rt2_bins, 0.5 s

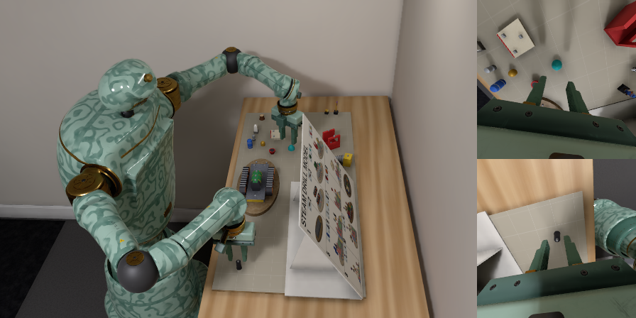R 467 -180 66, 0 -1 -100, -98 -18 0, 29. L 489 359 74, -1 -1 -100, 90 -43 0, 40. Base. Camera 835 -980 1152, -29 71 -64, 95 30 -10

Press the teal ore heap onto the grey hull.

0 128 128 128 128 128 128 185 131 140 112 128 128 143 162 128 128 128
